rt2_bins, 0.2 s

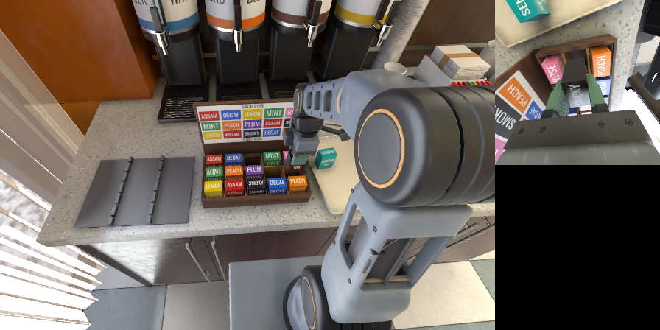R 424 -9 134, 0 0 -100, -100 1 0, 32. Base. Head -4 53. Camera 13 161 645, 60 -4 -80, -7 -100 0

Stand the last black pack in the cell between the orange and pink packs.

0 128 127 109 128 128 128 173 128 128 128 128 128
